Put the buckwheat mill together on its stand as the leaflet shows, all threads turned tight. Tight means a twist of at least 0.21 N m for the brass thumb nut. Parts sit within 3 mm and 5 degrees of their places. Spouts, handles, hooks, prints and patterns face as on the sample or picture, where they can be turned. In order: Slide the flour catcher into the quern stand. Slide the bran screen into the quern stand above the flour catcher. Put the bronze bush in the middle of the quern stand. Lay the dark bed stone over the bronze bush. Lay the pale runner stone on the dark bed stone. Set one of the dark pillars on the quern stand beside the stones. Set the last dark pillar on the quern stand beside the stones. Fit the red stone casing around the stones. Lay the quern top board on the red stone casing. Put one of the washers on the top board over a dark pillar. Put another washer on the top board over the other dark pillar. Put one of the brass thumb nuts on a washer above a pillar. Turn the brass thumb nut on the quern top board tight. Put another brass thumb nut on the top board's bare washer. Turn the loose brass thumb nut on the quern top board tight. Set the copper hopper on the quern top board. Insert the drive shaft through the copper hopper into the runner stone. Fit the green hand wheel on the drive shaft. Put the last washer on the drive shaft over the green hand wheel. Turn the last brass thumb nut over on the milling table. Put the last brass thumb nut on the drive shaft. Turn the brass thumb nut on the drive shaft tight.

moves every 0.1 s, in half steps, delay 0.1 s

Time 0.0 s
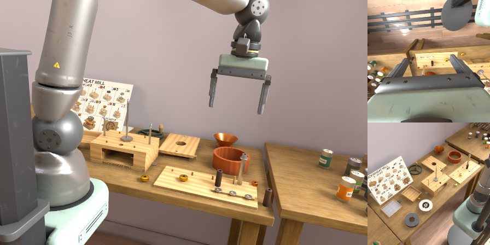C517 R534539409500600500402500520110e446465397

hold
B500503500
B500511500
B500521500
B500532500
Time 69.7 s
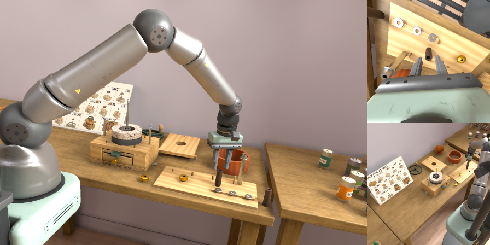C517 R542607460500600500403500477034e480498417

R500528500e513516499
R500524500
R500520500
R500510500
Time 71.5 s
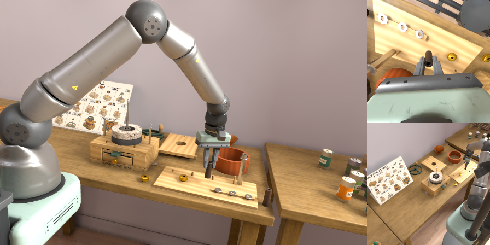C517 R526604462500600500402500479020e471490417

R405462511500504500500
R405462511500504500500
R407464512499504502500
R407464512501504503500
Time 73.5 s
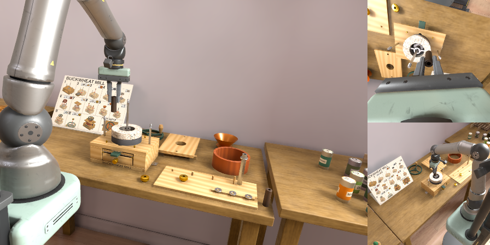C517 R433563502500600501400500494020e423467420

R449516539
R471536524
R489538510
R496528502
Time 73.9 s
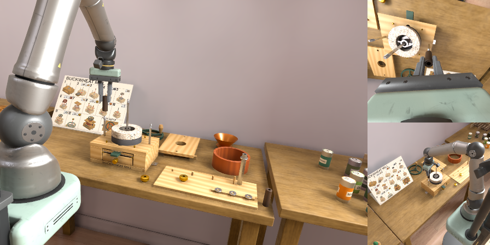C517 R425569508500600501400500495020e426470427

R500514500
hold
hold
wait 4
R501504498
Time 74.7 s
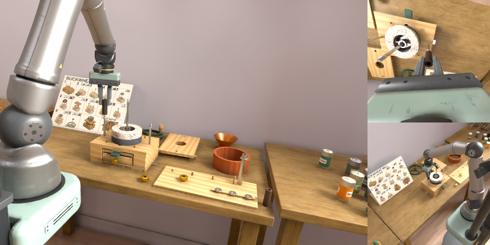C517 R425571508500600501400500495020e426470428

R501510498
R500512500500502500500
R500514500
R500516500
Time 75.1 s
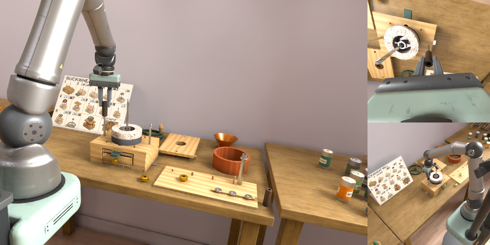C517 R425573508500600501400500495020e427470429

R500520500
R500534500
R500548500
R500558500
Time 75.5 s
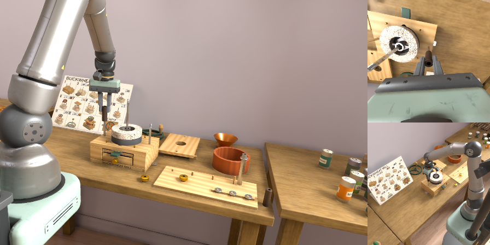C517 R425581508500600501400500495020e429472432

R500560500
R500552500
R502540501
R500528500
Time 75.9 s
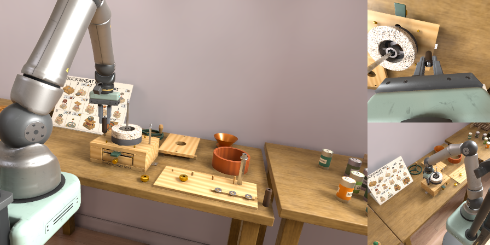C517 R425592508500600501400500495019e432476439

R500518500
hold
R500502500
hold
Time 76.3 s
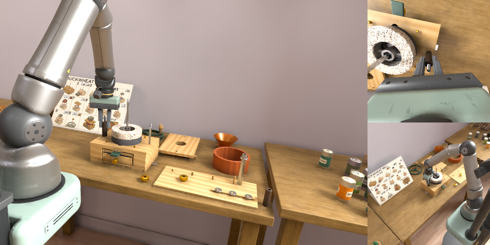C517 R425595508500600501400500495019e432476440

hold
R500500500498500499510
hold
hold
R500500500
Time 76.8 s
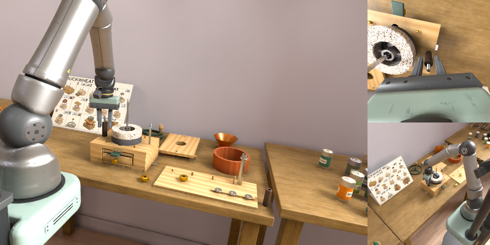C517 R425595508501600500400501495029e432476441

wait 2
R500480500
R500458500
R500434500
R505418496e486476451
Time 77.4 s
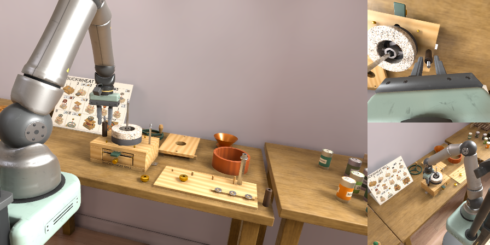C517 R425588508501600500400501495029e430474436

R526426474e484472440
R549446448
R563478434
R570504426499500502504
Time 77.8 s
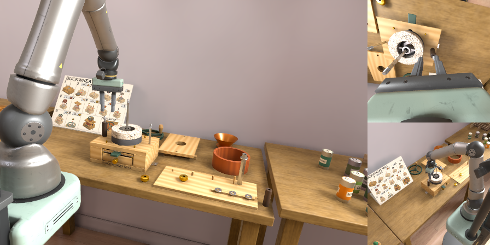C517 R433574501501600501400501495029e425468422

R573518425
R573520425500498500500
R571520424
R574520424
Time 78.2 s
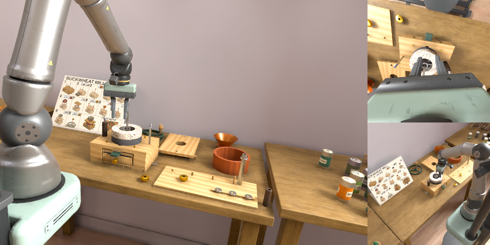C517 R449578484500600501400500494033e423466414

R574522424
R571520424
R571520424
R573520425
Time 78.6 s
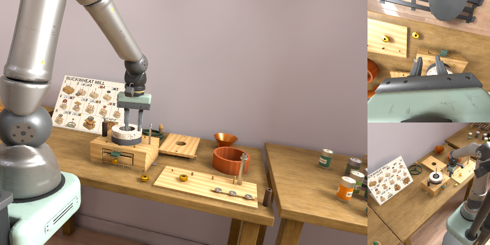C517 R465582467500600501400500494033e424466410

R575520427
R574522428498498499500
R579522434
R587522444e557514489
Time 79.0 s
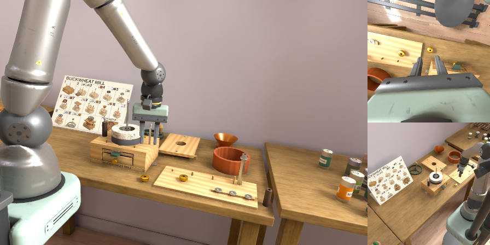C517 R481587451500600500400500494033e432467409

R593520457e569520489
R599520470
R602522484500498500500
R602522491
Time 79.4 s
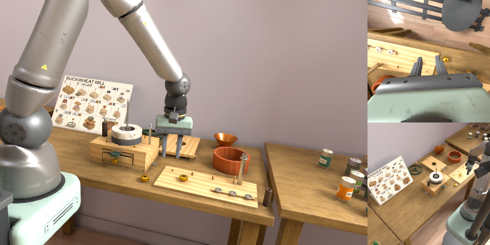C517 R502592442500600500400500493033e449473407

R605520495
R605520498
R604520500
R603520499
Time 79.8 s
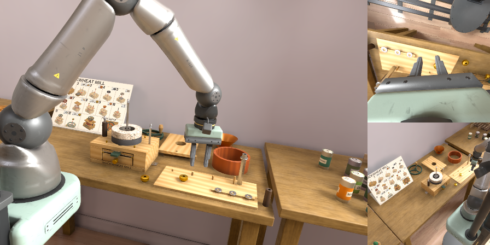C517 R526597441499600500400499493033e466483408

R604520500501498498500
R605522498
R604522497
R604520497
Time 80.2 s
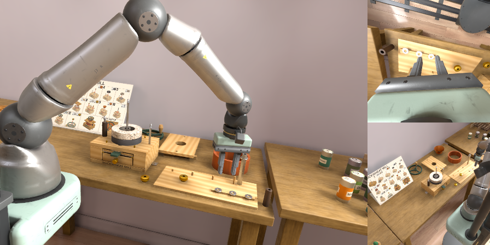C517 R549601440499600500400499492033e481497409

R602520500
R595520499
R581516499499498497500
R567512499
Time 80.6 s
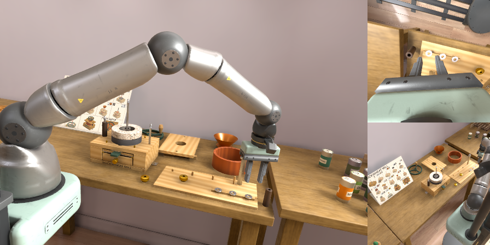C517 R571606439499600500400499491033e493516412

R549508500
R533506500
R516502501
hold
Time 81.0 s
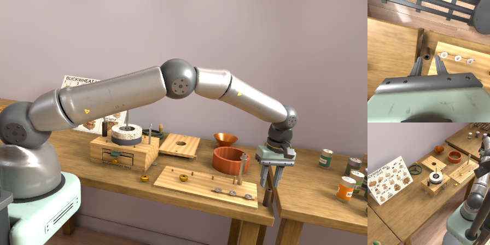C517 R580607439500600500400500491033e497526414

hold
hold
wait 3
R501512498500502500500
R501524498499504502500
